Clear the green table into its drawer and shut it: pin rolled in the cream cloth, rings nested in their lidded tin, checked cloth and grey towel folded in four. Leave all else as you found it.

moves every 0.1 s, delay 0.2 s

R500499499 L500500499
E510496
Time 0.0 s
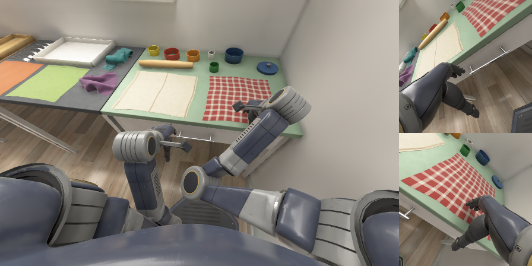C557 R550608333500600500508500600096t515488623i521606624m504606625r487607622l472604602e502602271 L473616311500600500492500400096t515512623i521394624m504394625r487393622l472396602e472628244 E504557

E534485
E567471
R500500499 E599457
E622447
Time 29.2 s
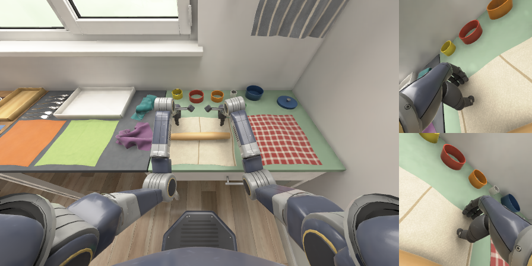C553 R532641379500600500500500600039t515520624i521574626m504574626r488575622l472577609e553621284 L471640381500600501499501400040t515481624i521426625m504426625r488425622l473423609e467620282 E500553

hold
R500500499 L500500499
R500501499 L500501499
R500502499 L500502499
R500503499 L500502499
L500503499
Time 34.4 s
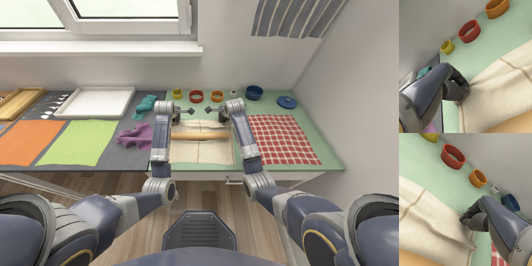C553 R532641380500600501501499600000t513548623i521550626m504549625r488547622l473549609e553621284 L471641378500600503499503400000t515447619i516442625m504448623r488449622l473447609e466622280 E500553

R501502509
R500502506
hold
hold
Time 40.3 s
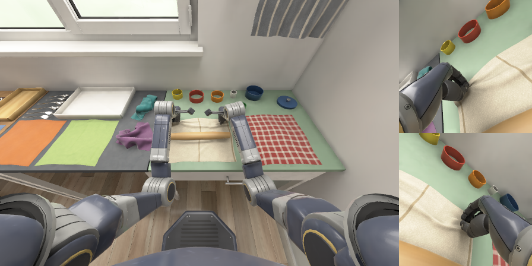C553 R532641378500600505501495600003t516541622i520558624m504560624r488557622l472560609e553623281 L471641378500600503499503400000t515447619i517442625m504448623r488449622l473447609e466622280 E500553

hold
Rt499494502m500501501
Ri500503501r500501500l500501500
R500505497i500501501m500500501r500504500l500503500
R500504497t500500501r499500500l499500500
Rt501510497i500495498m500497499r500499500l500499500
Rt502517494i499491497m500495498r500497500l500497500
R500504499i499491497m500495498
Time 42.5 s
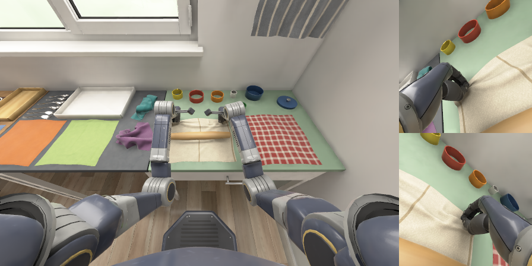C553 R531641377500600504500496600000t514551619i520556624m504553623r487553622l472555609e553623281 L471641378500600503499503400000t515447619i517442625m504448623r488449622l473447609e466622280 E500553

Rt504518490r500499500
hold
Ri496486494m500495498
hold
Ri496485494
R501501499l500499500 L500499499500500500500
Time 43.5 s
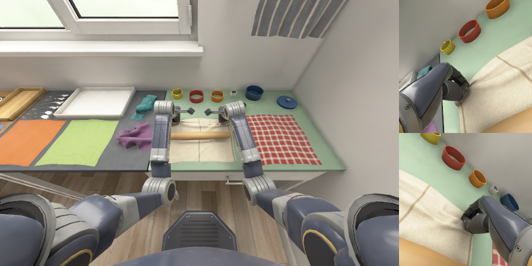C553 R532641377500600504501496600000t513553619i520556625m503553623r487551622l472553609e553623281 L471640378500600502499502400000t515447619i517441626m504448623r488449622l473447609e466622280 E500553

R500490497t503510494i496495498l500499500 L500491497t500509506i504506500m500502502r500504500l500504500
R500494499501500500500i497494497 L500495497
Ri497492496r500499500 Li503508499m500503501
Lt500503502i501509498r500499500l500501500
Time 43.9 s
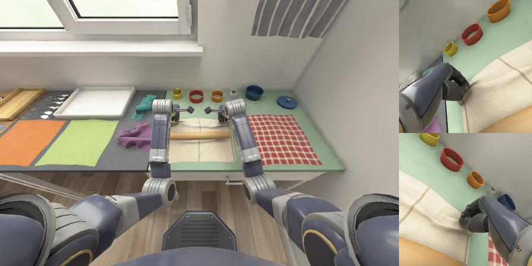C553 R532637376500600504501496600000t515560615i522547622m504551623r487551622l472552609e552623281 L471636377500600505499505400000t515450621i519441627m504449625r488451622l473449609e466622279 E500553

Rm501495498 Lt500500499r500496500l500496500
Ri499491496 Lt500501500i500506498m501500500
L500499499
Rt505510494
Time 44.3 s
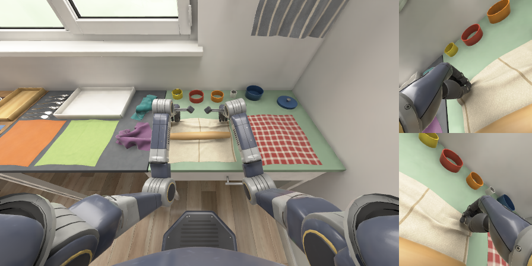C553 R532637376500600505501495600000t513560615i521547622m503552623r487550622l472552609e552623281 L471636377500600505499505400000t516453623i522445627m504451625r488451622l473449609e466622279 E500553

Lm500500499
hold
Lt499500499
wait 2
R500499498t504509495 L500499498t499501500i499504499
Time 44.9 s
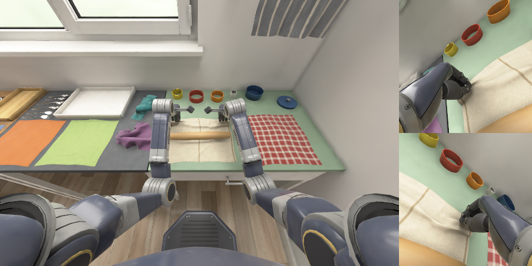C553 R532637376500600505501495600000t515561616i522547622m504551623r487550622l472552609e552623281 L471636377500600505499505400000t516453623i522445627m504450625r488449622l473447609e466622279 E500553

R500498498t502498501i498498499m500499499r500503500l500503500 L500499497t499504501i499502499m500498500r500498500l500498500
R500498497499500500500t501480507i499508502m500507501r500509500l500508500 L500499496499500500500t499512502i500494500m500491501r500491500l499492500
R500498497t501475509i500510503m500507502l500506500 Lt499510501i500497499m500493500r500494500l500495500
Rt501470509i501516503m500511502r500509500l500509500 L500499497t499515501i500490500m500487501r500489500l499490500
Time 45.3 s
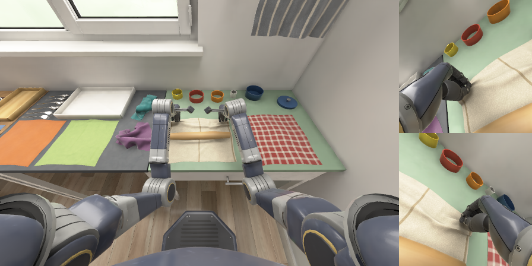C553 R532637376500600505501495600000t514560616i522547622m504551623r487550622l472552609e552623281 L471636376500600505499505400000t516454622i522445627m504450625r488449622l473447609e466622279 E500553

R500498498t501474509i500512503m500508502r500504500l501505500 Lt500505500i500498500m500496500r500497500l500496500
R500498497499499500500t501467509i500519503m500515502r500510500l501509500 L500499497499500500500t500510500i500491500m500490500r500490500l500490500
Rt501473510i500512504m500509503r500502500l500502500 L500499496t500503500i500497500m500497500r500497500l500496500
R500499498t500465509i502521505m500516503r500509500l500509500 Lt500509500i500491499m500491500r500491500l500491500
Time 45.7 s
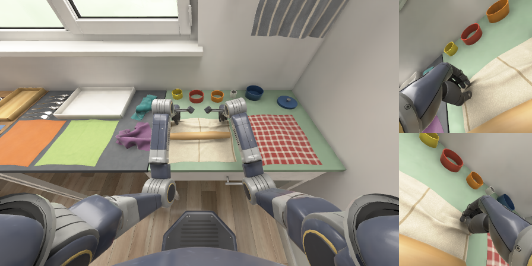C553 R532636375500600504501496600000t514558615i521549621m503554622r487561622l472563609e553623281 L471636375500600504499504400015t514468624i522438626m504438625r488438622l472437609e466622279 E500553

Rt500471509i502516506m500507503r500499500l500501500 L500500498t501503500i499498499m500497500r500497500l500497500
R499501498t500463508i503522506m500516502r500508500l500508500 L500501498t501508501i499492500m500492500r500491500l500491500
Rt501485503i500507502m501501501r500498500l500499500 Lt500503500i500497500m500497500r500497500l500497500
R500502498t500489500i499509500m501508500r500507500l500507500 L500501499t500508500i500493500m500493500r500493500l500493500
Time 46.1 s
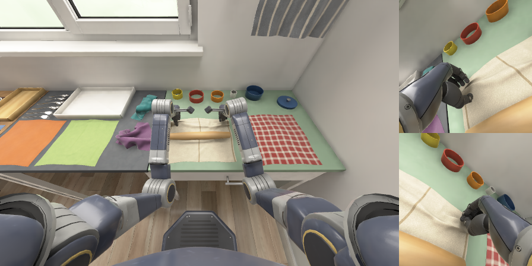C553 R532636375500600503500497600015t513535622i523563626m503565625r487567622l472569610e553623281 L471636374500600503499503400030t515475624i521431625m504431625r488430622l472429609e466622278 E500553

Rt500491500i498509499m501508500r500508500l500508500 L499502499t500505500m500495500
R500502499t500492501 Li500496500
R500502499t501495501 L500502499
R500502499t501499501i499501499 L500502499
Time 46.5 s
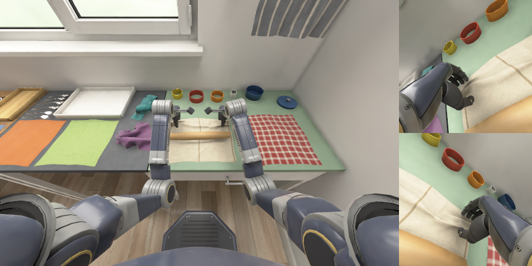C553 R532637374500600503500497600038t514521623i522573627m504573625r487574622l472576610e553623281 L471637374500600503499503400043t515482624i521424625m504424625r488424622l473422610e466622278 E500553

R500501499 L500502499
R500502499 L500502499
R500502499 L500502499
R500502499 L500502499
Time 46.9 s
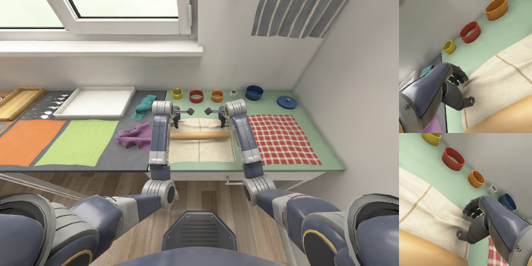C553 R532638375500600503500497600046t514516624i521577625m504577625r487578622l472580610e553623280 L471638374500600503499503400046t515484624i521423625m504423625r488423622l473421609e466623278 E500553

R500501499
L500501499
L500500499
hold
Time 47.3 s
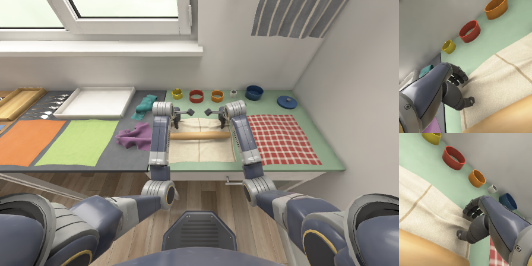C553 R532639374500600503500497600046t514517624i521577625m504577625r487578622l472580610e553623280 L471639374500600503499503400046t515484624i521423625m504423625r488423622l473421609e465623277 E500553

hold
R500501499499500500500 L500500499
R500503500 L500502499499500500500
R500503500499500501500 L500503499
R500503499 L499503499499500500500
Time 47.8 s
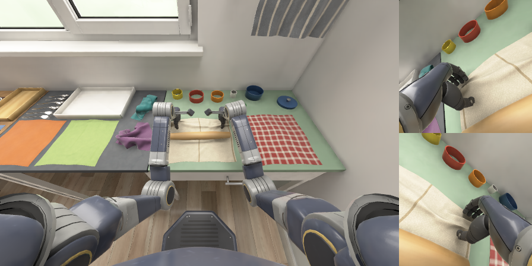C553 R532639374500600502500498600046t514517624i521577625m504577625r487578622l472580610e553623280 L471639374500600503499503400046t515484624i521423625m504423625r488423622l473421609e465623277 E500553

hold
hold
hold
Rt501499500
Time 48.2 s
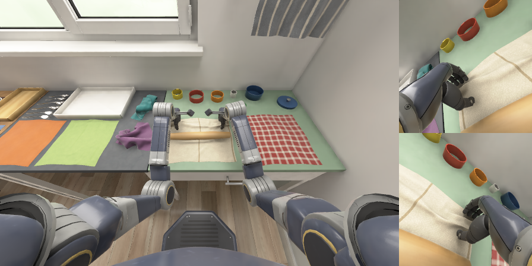C553 R532641375500600501500499600046t514517624i521577625m504577625r487578622l472580610e553623280 L470641374500600501499501400046t515484624i521423625m504423625r488423622l473421609e465623277 E500553

R499500499
R499501499 L500500499
hold
R500501499r500497500l500498500 L500501499t500498500r500503500l500503500
R500502498t501506500i500498500m500498500r500494500l500495500 Lt500493499i500503499m500502499r500506500l500506500
R500502497t501511499i500495500m500497500 L500501497t501487498i500506499m500503499
R500502497t501515498i500493499m500496499l500496500 L500501497t501484497i500507499m500504499
R500502497t501513498i500493499m500495499r500497500l500497500 L500501497i500506500m500504500r500502500
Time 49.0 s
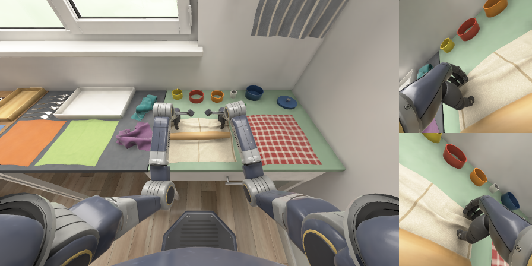C553 R532641374499600501500499600041t515520624i521575625m504576625r487573622l472575610e553624280 L470641374500600501499501400038t515478624i521426625m504424625r488428622l473426609e465623277 E500553

R500501497t501510498i500494499m500495499r500496500l500496500 L500501497t500492499i500505500m500504500r500503500l500503500
R500501496t500507499i500495500m500495500r500496500l500496500 L500501496t500495499i500505499m500504500r500504500l500504500
R500501496t500505499i500495500m500496500r500496500l500496500 L500501496t500496500i500505500m500504500r500504500l500504500
R500499500t500504499m500496500r500496500l500496500 L500499500500500500500t499509503i500497501m500500501r500501500l500501500
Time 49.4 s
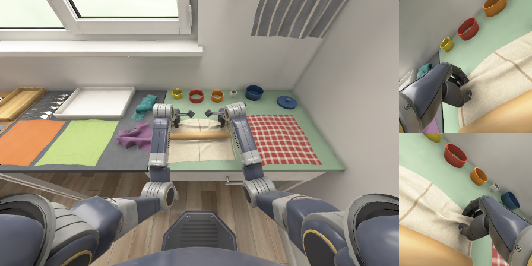C553 R532641373500600502500498600022t516533622i521568624m504571624r487569622l472572610e553624279 L470641373500600502499502400021t516466622i521432624m504428624r488430622l473428609e465624276 E500553

Rt500504499i500496499m500496500r500496500l501496500 Lt499504502i500498501r500502500l500502500
Ri500496500r500497500l501496500 Lt500496499i500503499m500501500r500503500l500503500
Rt500503500i500497500m500497500r500497500 Lt501488497i500507499m500503500
Rt500503500i500497500r500497500l500497500 Lt501490497m500503499
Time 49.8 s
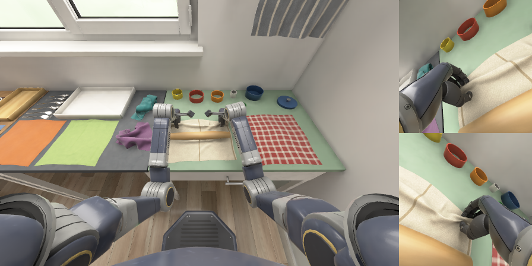C553 R532641374500600501500499600012t516538621i521563624m504566624r487565622l472567610e553624279 L471641373500600502499502400023t515469624i521432625m504430625r488433622l473431609e465624276 E500553

Rt500501501r500497500 Lt499512503i500496502m500500501r500496500l500497500
Rt500499501i500499500m500499500r500497500l500497500 Lt499515503i500494501
Rt500498501
Rt499497501i500501501m500499501r500498500l500498500 Li500496500
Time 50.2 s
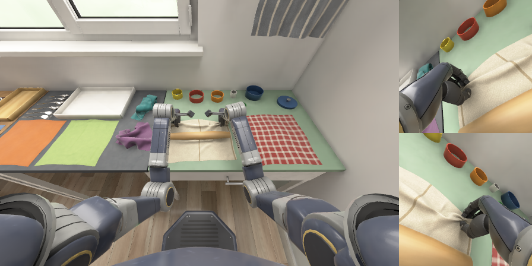C553 R532641373500600501500499600008t516539622i521560624m505563624r487561622l473563610e553624279 L471641373500600502499502400021t515469624i521435625m504432625r488432622l473431610e465624276 E500553

Rt499496501 Lt500503500i500499500
Rl500498500 Lt500503500
Rt500497501r500498500 Lt500503501
Ri500501500
Rt500498501r500499500
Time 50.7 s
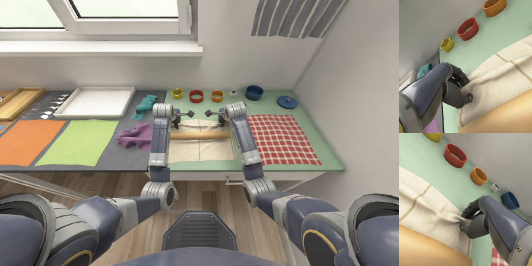C553 R532641374500600502500498600012t515534623i521561625m505562625r487558622l473560610e553624279 L471641373500600502499502400028t515475624i521432625m504432625r488431622l473430609e465624276 E500553

hold
Lt501500500m500501500r500502500l500501500
R500500498t500503499i500498500m500498500 L500501498t500495500i500504500m500505500r500506500l500505500
R500500497t501510497i500495499m500497499 L500501497
R500500496t502516494i500491497m500495498 L500501496t500495500i500504500m500505500r500506500l500505500
R500500496r500499500l500499500 L500501496t500495500i500504500m500505500r500506500l500506500
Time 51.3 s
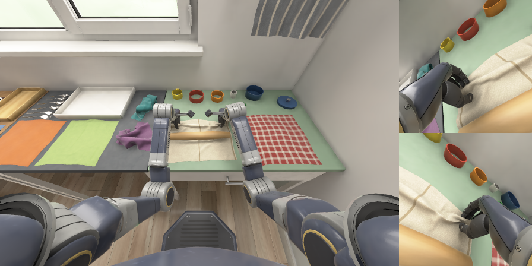C553 R532641373499600501500499600008t516537623i521560625m505561625r487557622l473559610e553624279 L471641373500600501499501400022t515472625i521435625m504436625r488436622l473434610e465624276 E500553

R500500497t501508497m500497499 L499501496t500495500i500504500m500505500r500506500l500506500
R500499497 L499501496t500495500i500504500m500505500r500506499l500506500
R500499496l500499500 L500501496t500495500i500504500m500505500r500506499l500506500
R500500496t500507498i499494499r500499500 L500501496t500495500i500504500m500505500r500506500l500506500
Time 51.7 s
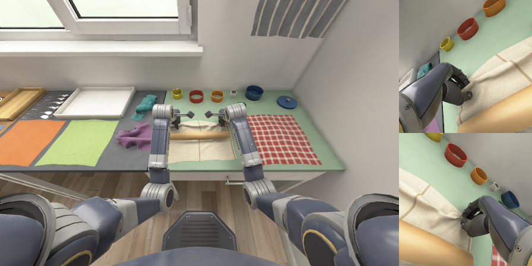C553 R532641372499600501500499600000t516544621i521558624m505558624r487556622l472559610e553625278 L470641372500600502499502400013t515468625i521439625m504441625r488442622l473440610e465624275 E500553

Rm500498500 Lt500495500i500504500m500505500l500506500
Ri499493498l500499500 Lt500494500i500505500m500505500r500505500l500506500
Rt501508497i500492497m500497499r500498500l500498500 Lt500494500i500505500m500505500r500505500l500505499
R500500499t501509497m500496499 Lt500492500i500506500m500506500
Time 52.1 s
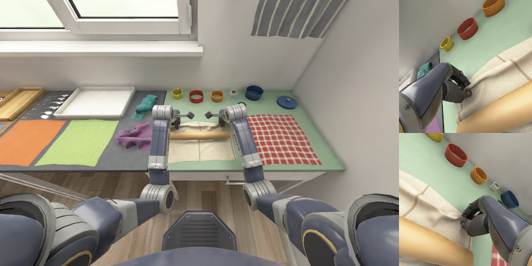C553 R532641371499600502500498600000t516544621i521558625m504558624r487555622l472558610e553625277 L471641371500600502499502400003t515463625i521443626m504447626r487449622l473448610e465625275 E500553

Lt500496499i500507499m500506499
Li500509498
Rl500499500 Lt501488497m500505498
Rt501509496i499491497r500499500 Lt502480494i498511496m500506497
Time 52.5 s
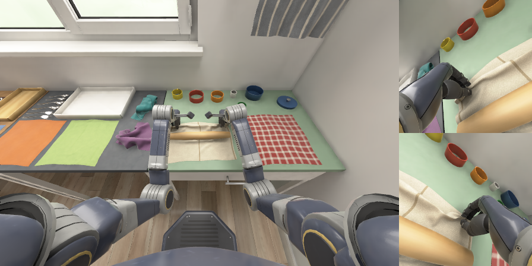C553 R532641371499600502500498600000t516544622i521558625m504557624r487554622l472556610e553625277 L471640371500600502499502400000t515463626i522446627m504451626r487453622l473451609e465625275 E500553

Lt502473491i498514495m501507497
Lt503472490m501508496
hold
hold
Lt502473490i497514494
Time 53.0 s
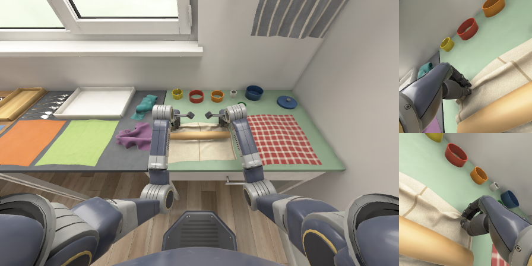C553 R532641371499600502500498600000t516544621i521558625m504557624r487553622l472555610e553625277 L471641371500600502499502400000t515460626i523448626m503452626r487453622l473451609e465625275 E500553

hold
R499498499 L499500498i497515494
R499496498501500500500 L499498497
R500494497 L499496497501500500500
R500493496 L499494497
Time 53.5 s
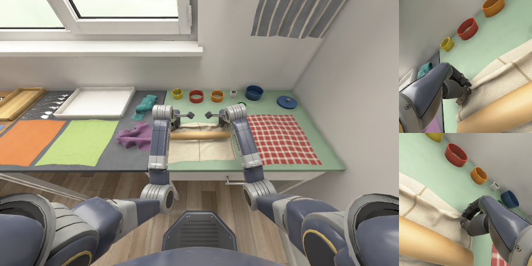C553 R531641371499600502500498600000t516544621i521558625m504557624r487553622l472555610e553625277 L471640370500600502499502400000t515459626i522446627m503451626r487453622l473451609e465625275 E500553

R500492496501500500500 L500492497502500500500
R500492496 L500492497
R500493496502500499500 L500493496502500500500
R500493496503500499500 L500493496502500500500
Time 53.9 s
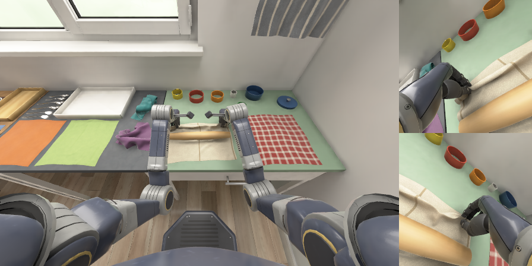C553 R531638370499600503500497600000t516544621i521557625m504557624r487553622l472555610e553625277 L470638369500600504499504400000t515459626i522447627m503451626r487453622l473451609e465625274 E500553

R499492495503500500500 L500493495503500500500
R499491495503500500500 L500492495503500500500
R500492494503500500500 L500492495503500500500
R500492494503500500500 L500493495503500500500
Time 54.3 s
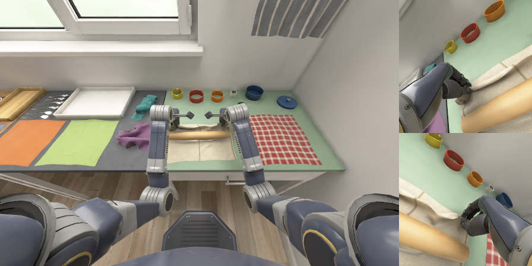C553 R531635368500600507501493600000t516544621i521557625m504557624r487553622l472555610e553626275 L470635368500600507499507400000t515459626i522447627m503451626r487453622l473451609e464626272 E500553

R500494496 L500495496
R500497498
hold
hold
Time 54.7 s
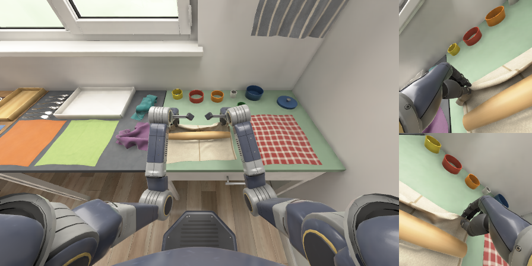C553 R531632367500599510501490599000t516544621i521557625m504557624r487553622l472555610e553627274 L471633367500599510499510401000t515459626i522447627m503451626r487453622l473451609e464626271 E500553

hold
hold
R500496496502500500500 L499496496502500500500
R501493493504500500500 L499492493503500500500
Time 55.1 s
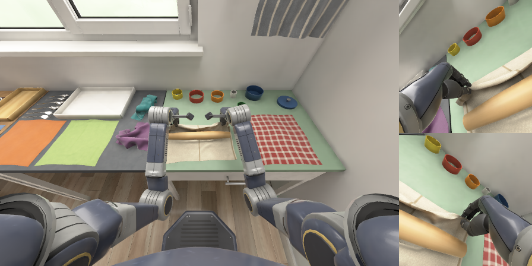C553 R531632367500599510500490599000t516544621i521557625m504557624r487553622l472555610e553627274 L471633367500599510499510401000t515459626i522447627m503451626r487453622l473451609e464626271 E500553

R501492491504500500500 L499491492504500500500
R501492491503500500500 L499492492504500500500
R501492492503500500500 L499492492504500500500
R501493493504500500500 L499492493504500500500
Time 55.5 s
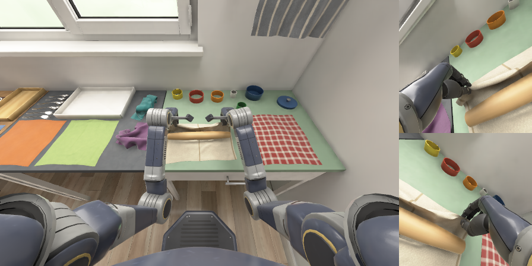C553 R532629364500599515501485599000t516544621i521557625m504557624r487553622l472555610e553628271 L470630365500599515500515401000t515459626i522447627m503451626r487453622l473451609e463627269 E500553

R500493492504500500500 L499492492503500500500
R500493491504500500500 L499493491503500500500
R500494490504500500500 L499494490504500500500
R501495490505500500500 L500495490505500500500
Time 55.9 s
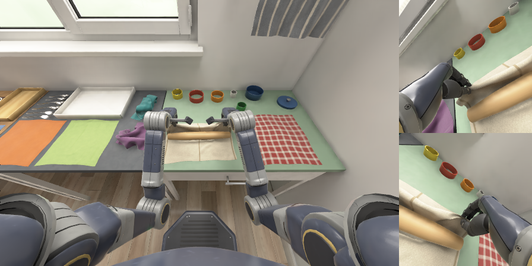C553 R532626361500598520501480598000t516544621i521557625m504557624r487553622l472555610e553629268 L470626362500598520500520402000t515459626i522446627m503451626r487453622l473451609e462629265 E500553

R501496489505500500500 L500496490505500500500
R501496489505500500500 L499496489505500500500
R500496489505500500500 L499496489505500500500
R500497489505500500500 L500497489505500500500
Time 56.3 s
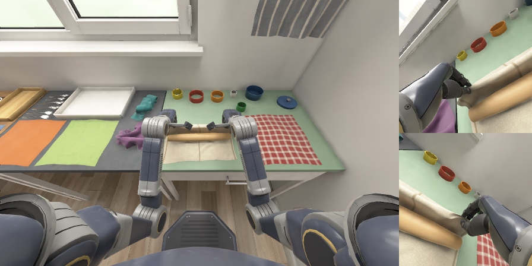C553 R532624357500596528501472596000t516544621i521557625m504557624r487553622l472555610e554631260 L469624357500596528500528404000t515459626i522446627m503451626r487453622l473451609e458631258 E500553

R500498489505500500500 L500498489505500500500
R500499489505500500500 L500499489506500500500
R500500489505500500500 L500500488506500500500
R499501489505500500500 L500501488505500500500
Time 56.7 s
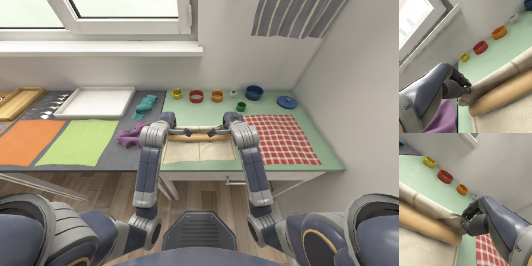C553 R533623353500593536501464593000t516544621i521557625m504556624r487553622l472555610e554633252 L469623353500593536500536407000t515459626i522446627m503451626r487453622l473451609e454633251 E500553

R500502488506500500500 L499502489505500500500
R500502488506500500500 L500502489505500500500
R500502489505500500500 L500502488505500500500
R500501490505500500500 L500502489505500500500
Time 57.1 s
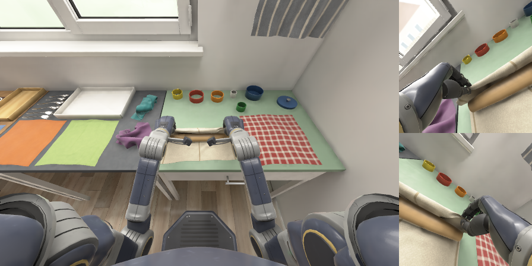C553 R533624349500591542501458591000t516544621i521558625m504556624r487553622l472555610e554633245 L469624350500591542500542409000t515459626i522446627m503451626r487453622l473451609e450633244 E500553

R500501493 L500501493503500500500
hold
hold
hold
